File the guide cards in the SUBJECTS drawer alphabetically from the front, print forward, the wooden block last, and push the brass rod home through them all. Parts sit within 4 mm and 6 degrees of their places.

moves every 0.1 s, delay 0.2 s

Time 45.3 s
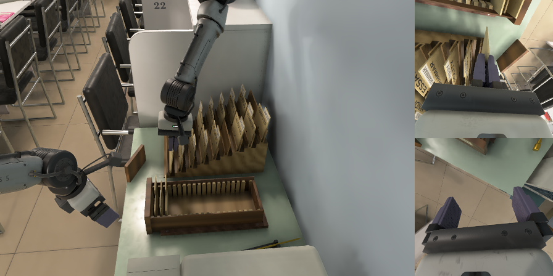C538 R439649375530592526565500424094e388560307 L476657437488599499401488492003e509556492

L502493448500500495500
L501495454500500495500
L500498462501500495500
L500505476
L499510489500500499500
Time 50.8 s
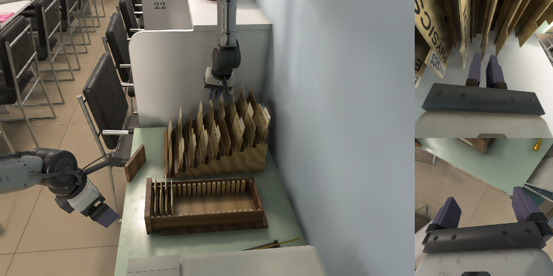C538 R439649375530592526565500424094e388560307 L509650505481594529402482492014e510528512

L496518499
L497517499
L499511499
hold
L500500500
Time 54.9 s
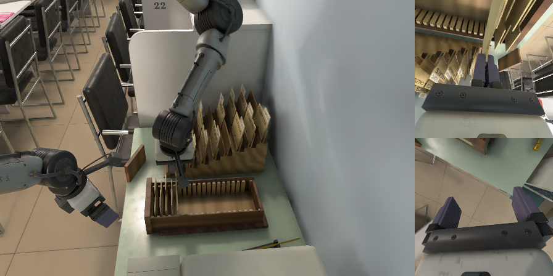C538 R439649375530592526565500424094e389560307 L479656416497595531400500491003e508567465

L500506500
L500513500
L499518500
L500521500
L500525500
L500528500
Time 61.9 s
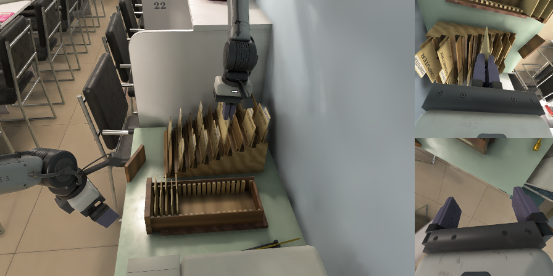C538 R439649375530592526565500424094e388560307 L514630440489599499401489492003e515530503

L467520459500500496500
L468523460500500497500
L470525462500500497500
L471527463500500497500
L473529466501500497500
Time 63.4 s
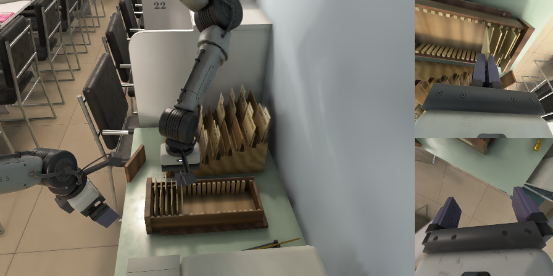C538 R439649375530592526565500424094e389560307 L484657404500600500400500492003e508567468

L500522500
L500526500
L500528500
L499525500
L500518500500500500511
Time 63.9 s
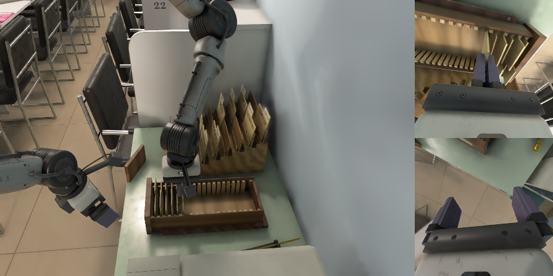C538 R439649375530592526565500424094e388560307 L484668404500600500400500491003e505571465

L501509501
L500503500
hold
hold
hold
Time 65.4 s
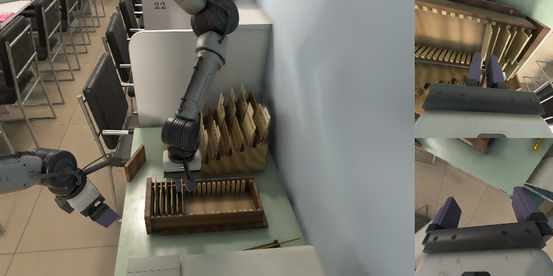C538 R439649375530592526565500424094e388560307 L485663408500600501400500492014e506569468

L507494557505500504500
L507494557505500504500
L507493557505501503500
L508493557505501503500
L507494557505500504500
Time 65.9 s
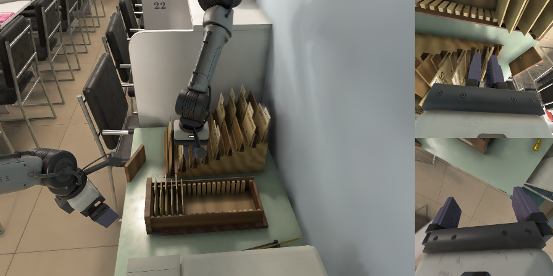C538 R439649375530592526565500424094e388560307 L489659437494599510400494492014e510557487

L507494557505500504500
L507493557505501503500
L508493556505501503500
L508493556505500504500
L508493557505500504500
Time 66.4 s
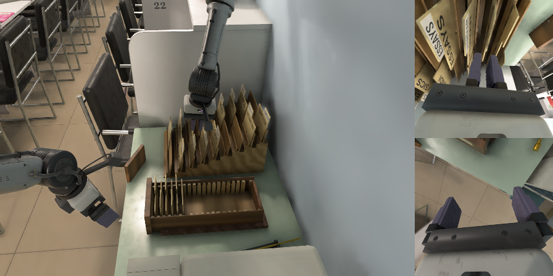C538 R439649375530592526565500424094e388560307 L494655468488597519401489493014e511543502

L507493556504500503500
L507495554504500503500
L506498550504501503500
L503504535503501502500
L500508519502500501500
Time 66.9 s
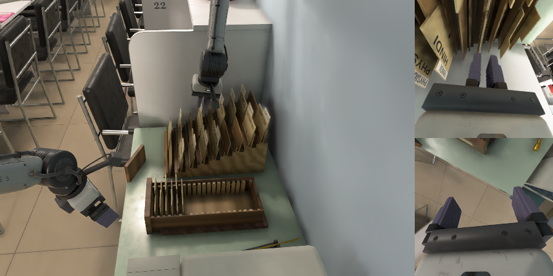C538 R439649375530592526565500424094e388560307 L499652497482595527402484492014e509531511

L499507507
hold
hold
hold
L500500499
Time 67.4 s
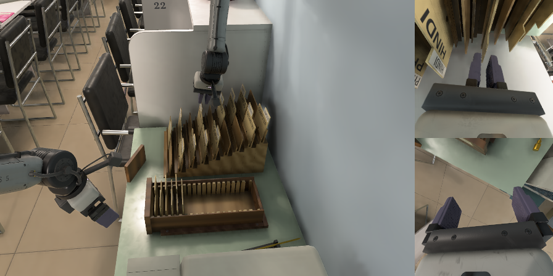C538 R439649375530592526565500424094e388560307 L499654505481594529402483492014e508532512

hold
L499504499e503503495
L498511499
L498516499
L496518500
L497514499
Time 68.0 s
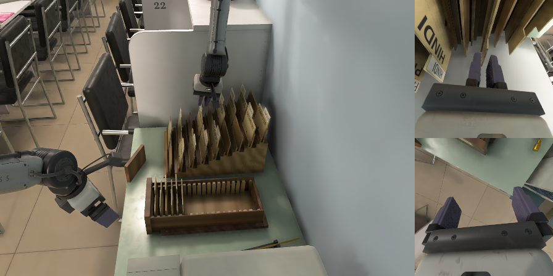C538 R439649375530592526565500424094e388560307 L499657504481594529402483492014e509533510

L499507499
L500501500501500500500
hold
L500500500500500500486
hold
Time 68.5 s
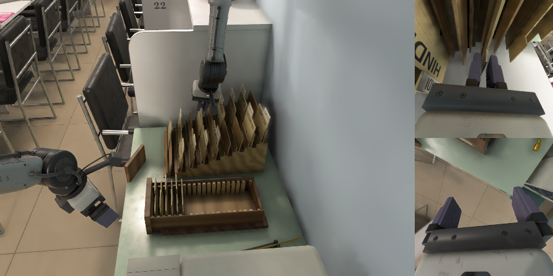C538 R439649375530592526565500424094e389560307 L498662504481593530402483492014e508539508

hold
hold
hold
hold
hold
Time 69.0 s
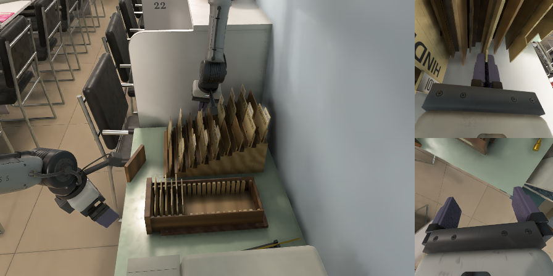C538 R439649375530592526565500424094e388560307 L498662504481594530402483492003e508539508

hold
L501493500
L501484500
L501471498
L499462495
L491463487500500499500
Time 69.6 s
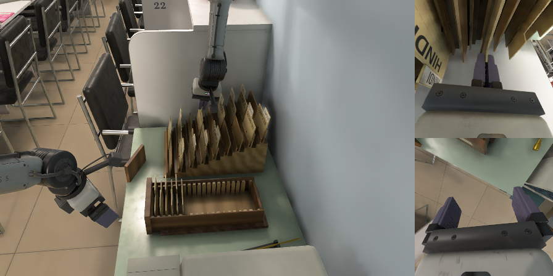C538 R439649375530592526565500424094e388560307 L498659504481594530402483492003e509536510

L482472478500500497500
L475484465500500496500
L474492458501500496500
L478496452501500496500
L484497449500500496500
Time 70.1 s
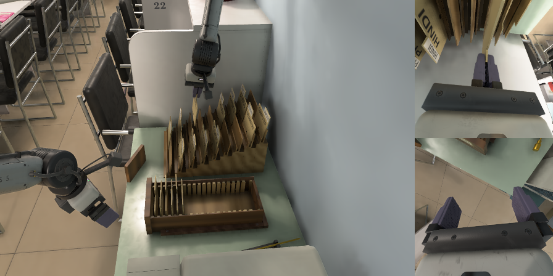C538 R439649375530592526565500424094e388560307 L492643495485594530401487492003e509525514

L490497448500500497500
L495498447500500498500
L500499446500500498500
L503500446500500498500e508526469
L504500447500500498500e508524466
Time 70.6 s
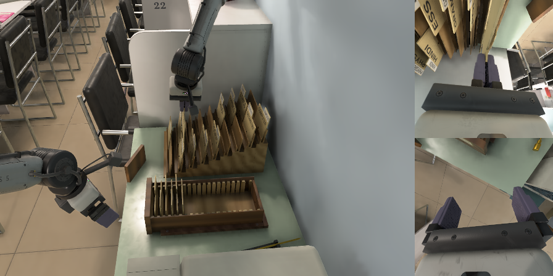C538 R439649375530592526565500424094e389560307 L483641469491595531401493492003e511537506

L506500447500500498500
L506500447500500498500
L506501447500500498500
L506506448500500498500
L505513451500500498500
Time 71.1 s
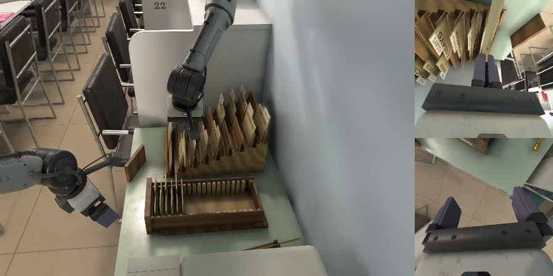C538 R439649375530592526565500424094e389560307 L485641440494595531400497491003e514551488

L504524463
L503532475500500499500
L501530488
L500520495
L500510500
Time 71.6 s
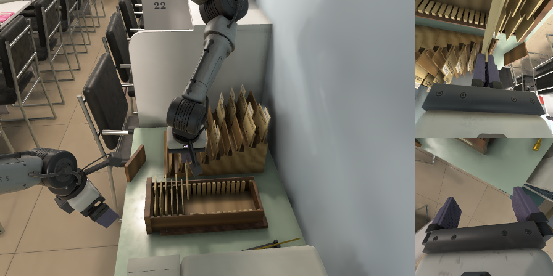C538 R439649375530592526565500424094e389560307 L487650418496595531400499491003e511563469

hold
hold
hold
L501506500500500499500
L501513500e498504493
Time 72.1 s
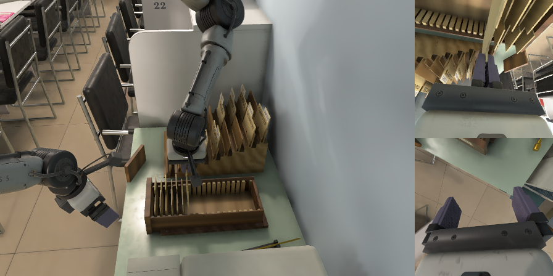C538 R439649375530592526565500424094e389560307 L487656417497595531400499491003e509566467

L499518500
L500521499
L500526500
L500528500
L500524500
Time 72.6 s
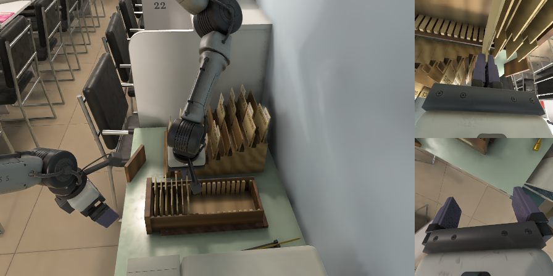C538 R439649375530592526565500424094e388560307 L487663417498595531400500491003e507568464

L500518500500501500511
L500509500
hold
hold
hold
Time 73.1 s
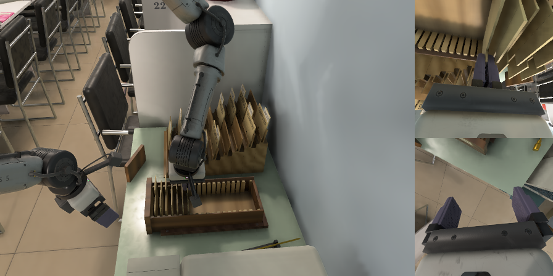C538 R439649375530592526565500424094e389560307 L487674417498595531400500492004e503574460

hold
hold
hold
L500493500
L501485500
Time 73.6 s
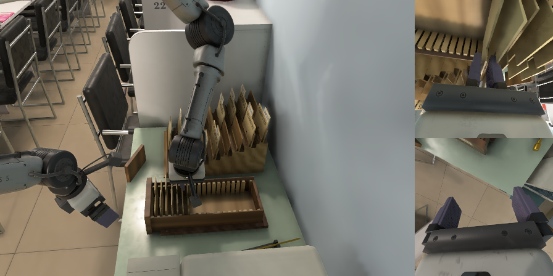C538 R439649375530592526565500424094e388560307 L487674417498595531400500492014e503574460

L505473503499500500500
L510465507498500500500
L522467517497499500500
L531474525496499500500
L537479530495500500500e516467535
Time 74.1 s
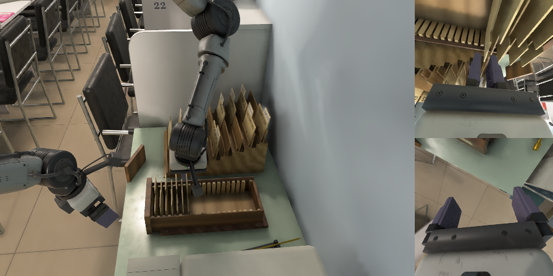C538 R439649375530592526565500424094e388560307 L489663418498595530400500492014e507568466

L539480530494500500500
L540481530494500500500
L539482531494500500500
L539482530494500500500
L539481530494500499500
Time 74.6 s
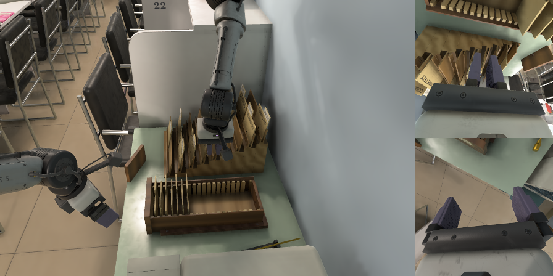C538 R439649375530592526565500424094e388560307 L508651432498598521400500492014e515552484

L539481530494500499500
L539481531494500500500
L540481531495500500500
L540482530495500500500
L538485528494500500500
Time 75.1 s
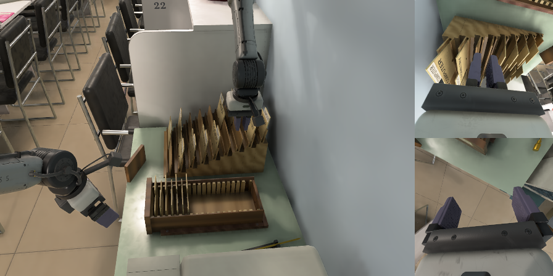C538 R439649375530592526565500424094e388560307 L529641448498600510400499492014e516536499

L534488526495500500500
L525496518497500499500
L515504510498500499500
L506506503
hold
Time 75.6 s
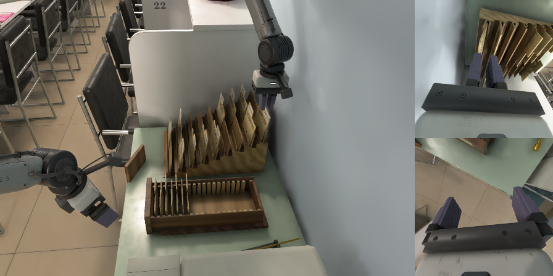C538 R439649375530592526565500424094e388560307 L549634462498600501400498492014e515528505

hold
hold
L499508500
L498515500
L497519500500500501500
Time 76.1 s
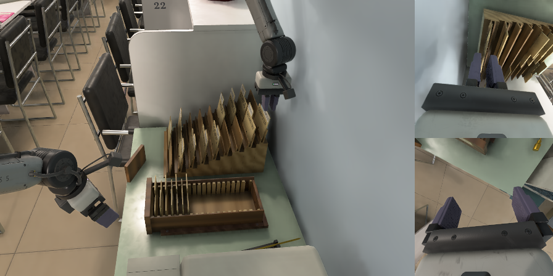C538 R439649375530592526565500424094e388560307 L550636463499600500400499492014e515529505

L497517500
L497510500
L494504499500500500496e502499498
L493500499
L494499499
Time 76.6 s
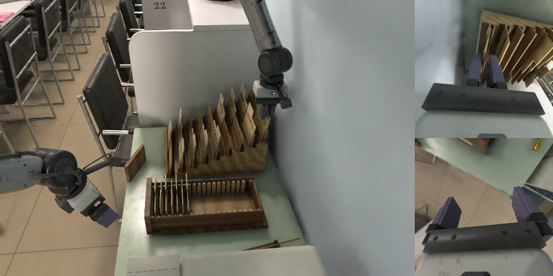C538 R439649375530592526565500424094e389560307 L548643463498600500400498492014e515534502

L496500500
hold
L500500500
L500500500500500500491
hold
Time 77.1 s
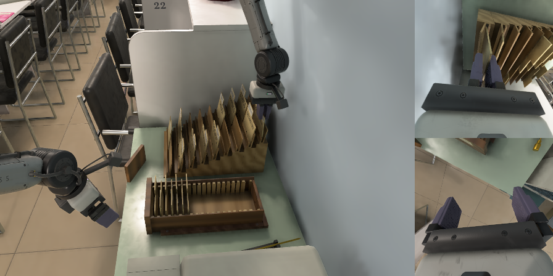C538 R439649375530592526565500424094e389560307 L546643462498600500400498492009e515533502

hold
hold
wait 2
L500493500
L500485500
L500471499
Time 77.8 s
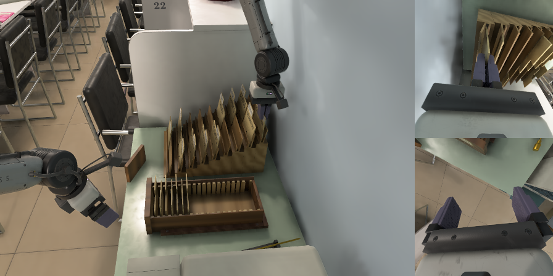C538 R439649375530592526565500424094e389560307 L546643462498600500400498492003e515533502

L499460496
L496455489
L492457480500500500500
L487469467
L484483458
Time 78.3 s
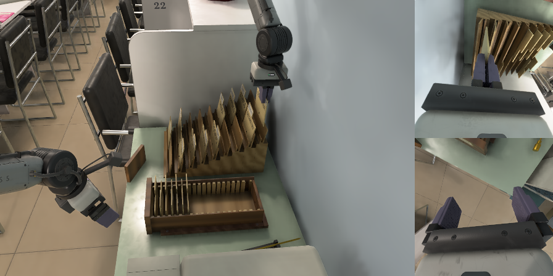C538 R439649375530592526565500424094e389560307 L545625459498600500400498492003e514523508

L480497452500500500500
L478506453
L474512456
L471515459
L468518462e506525473
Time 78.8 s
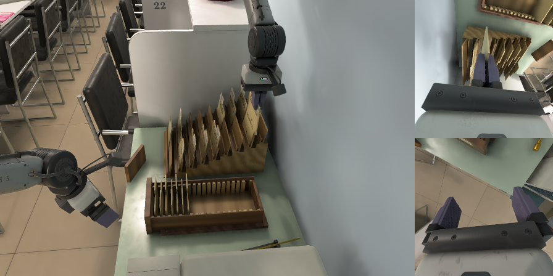C538 R439649375530592526565500424094e389560307 L535620437499600500400499492003e517526503

L466521465500500499500e504525474
L465522468e502526474
L462524471
L461525474
L461526476
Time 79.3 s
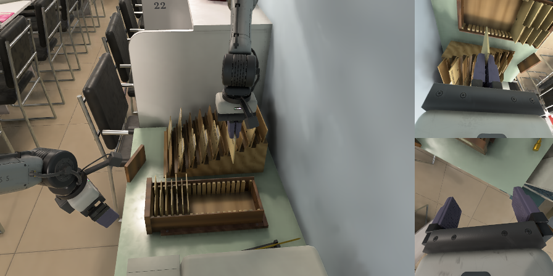C538 R439649375530592526565500424094e389560307 L517631418500600501400500492003e519540489

L461527477
L463528478
L471533483
L480536489
L489529494
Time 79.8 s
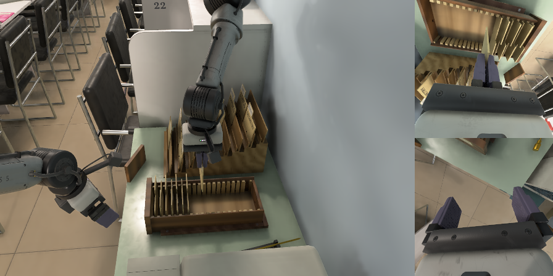C538 R439649375530592526565500424094e389560307 L496645406499600500400499492003e515556476

L495519498e495509491
L500509500
hold
hold
hold
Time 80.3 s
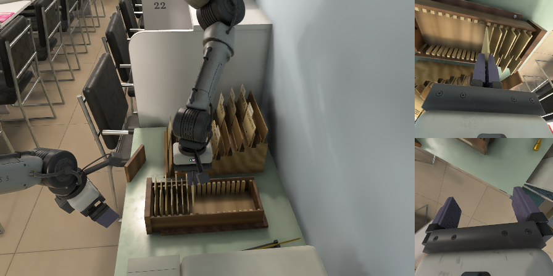C538 R439649375530592526565500424094e389560307 L492657404499600500400499492003e510565469

L500506500500500499500
L500514500
L500519500500500499500
L500522500
L500526500
L499528500
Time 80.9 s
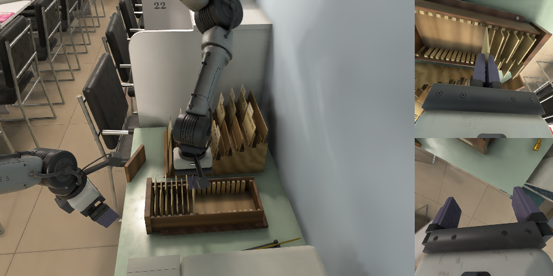C538 R439649375530592526565500424094e388560307 L492661404501600500400501492003e508567468

L500524500
L500518500500500500511
L501510500
hold
hold
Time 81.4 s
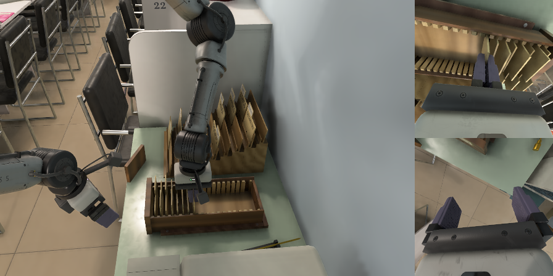C538 R439649375530592526565500424094e389560307 L492674404501600501400501492003e503573464

hold
hold
L500499500
L500493500
L500484501
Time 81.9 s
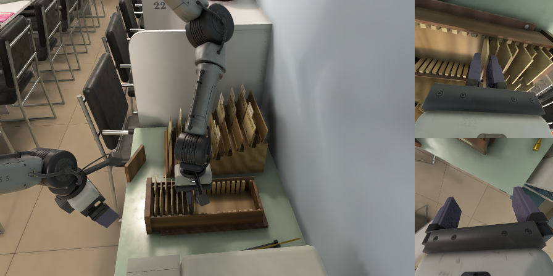C538 R439649375530592526565500424094e388560307 L492675404501600500400501492014e503573463

L499474506
L498469514501500501500e514481518
L496475530503500502500
L495485544504500503500
L492493555505501504500
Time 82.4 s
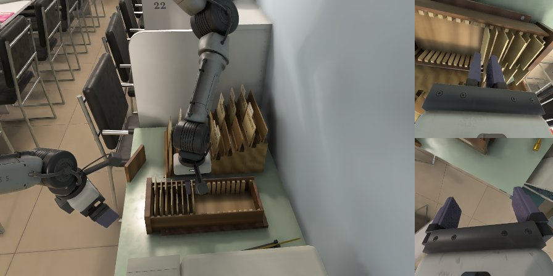C538 R439649375530592526565500424094e388560307 L492665407500600501400500492014e507568469

L491495556505501504500
L492496556505500504500
L492497556505500504500
L492497556505501504500
L492497555505501503500
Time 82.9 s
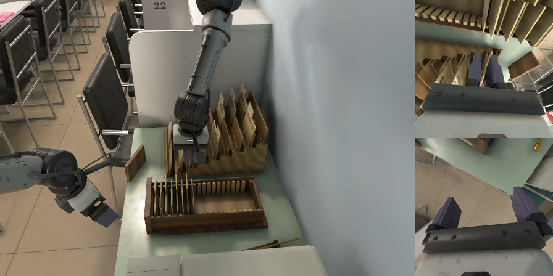C538 R439649375530592526565500424094e388560307 L489660434495599509400495492014e509558487

L492497555505500503500
L493498556505500504500
L493498557505500504500
L493499556505501503500e499481517
L492499555505501503500
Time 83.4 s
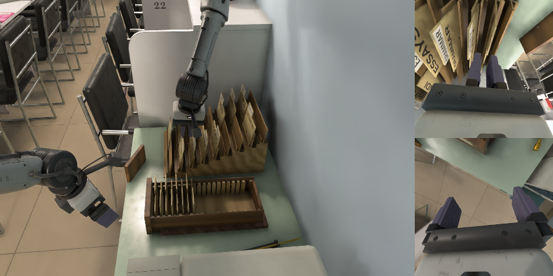C538 R439649375530592526565500424094e388560307 L485658464488598518401490492014e508548501

L492500555505500504500
L492501554504500504500
L493503548504500503500
L494507532503500502500
L496510517
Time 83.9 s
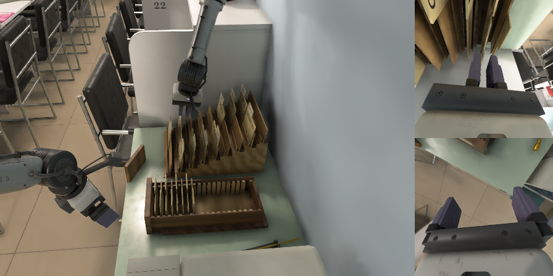C538 R439649375530592526565500424094e388560307 L482658493482595527402484492014e507540510

L498507506
hold
L500500500
hold
hold
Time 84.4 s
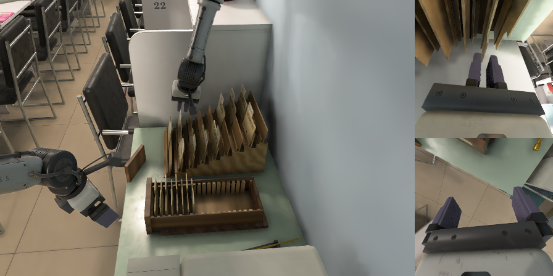C538 R439649375530592526565500424094e388560307 L480661503481594529402483491014e506541511

hold
L499504500
L499508499
L497514499
L497517500501501500500
L497515500
L499510499500500500500
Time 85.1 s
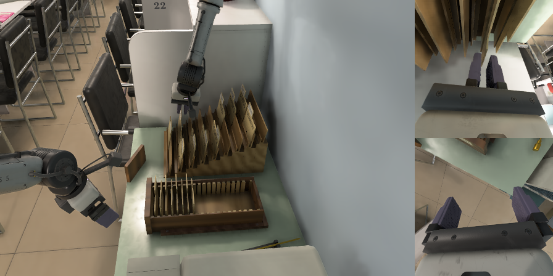C538 R439649375530592526565500424094e388560307 L480665503481594529402483491014e505544509

L500505500
hold
hold
L499499499500500500486
hold
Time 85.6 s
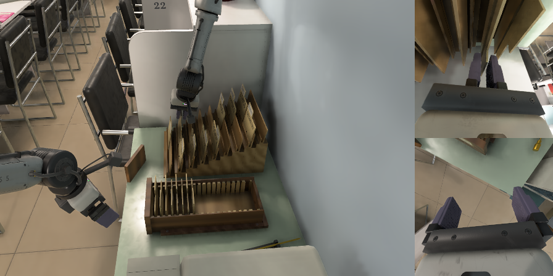C538 R439649375530592526565500424094e389560307 L479670503481594530402482492014e504548508

L500500500
hold
hold
hold
hold
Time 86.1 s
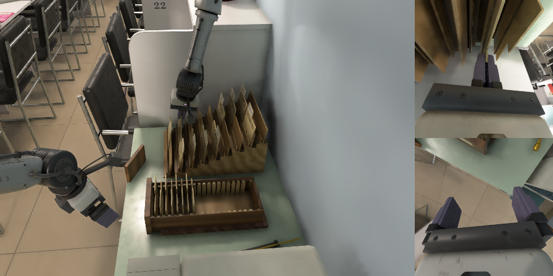C538 R439649375530592526565500424094e388560307 L479669503481594530402483492003e504548508

hold
L501493500
L502483500
L504469501
L504457500
L506450498
L507447495
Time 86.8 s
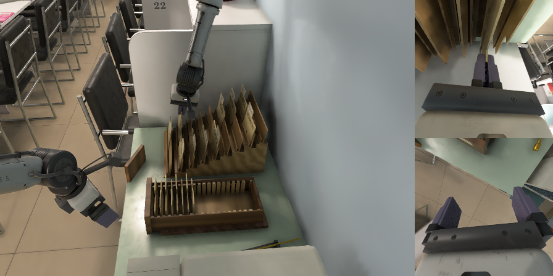C538 R439649375530592526565500424094e388560307 L479662503481594530402483492003e505542510

L508449491500500499500
L510456486500500498500
L511476479501500497500
L512495471501500496500
L511509460500500496500
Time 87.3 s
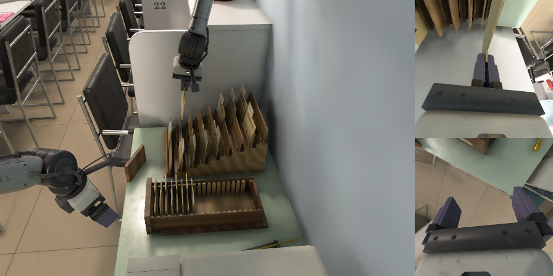C538 R439649375530592526565500424094e388560307 L483636499483594530402484492003e507519517

L511513452500500496500
L510512447500500496500e509533477
L509508446500500497500
L508505445501500497500
L507503445501500497500
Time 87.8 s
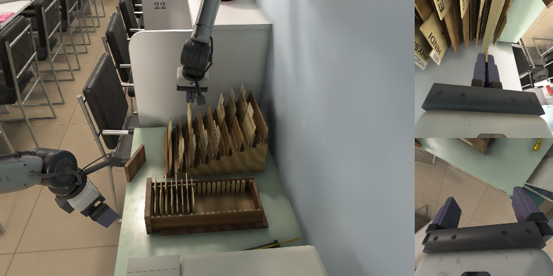C538 R439649375530592526565500424094e389560307 L489638477489595530401491492003e510530511

L506502445
L506502445500500498500
L506502445500500498500
L506502445499500498500
L506506446500500498500
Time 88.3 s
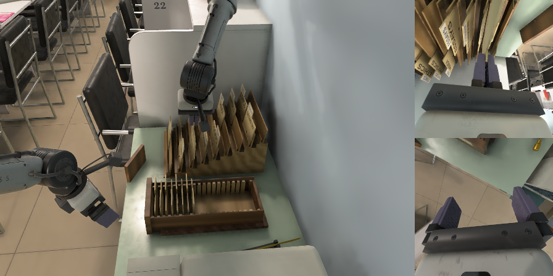C538 R439649375530592526565500424094e388560307 L492640448493595531400496492003e513546495

L506513449500500498500
L504525459500500498500
L503534473e493522467
L501531487
L501521495
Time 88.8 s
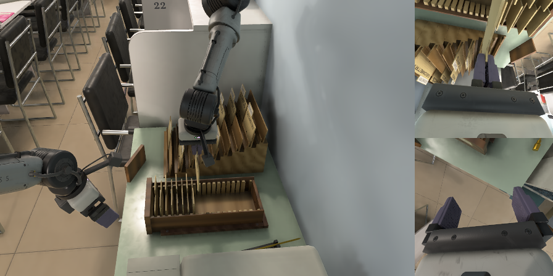C538 R439649375530592525565500424094e388560307 L494646421497595531400499491003e513559474

L500510500
hold
L500500500
hold
L500501500
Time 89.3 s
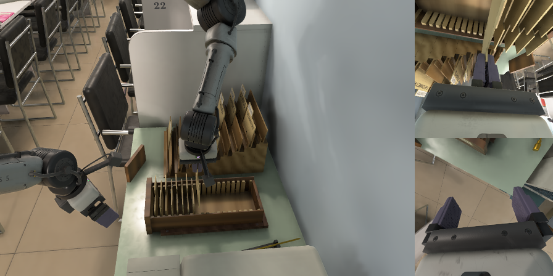C538 R439649375530592526565500424094e389560307 L494656417497595531400500492003e510564468

L501506500
L501513500500500499500
L500518501
L500521501
L500525500
L500528500
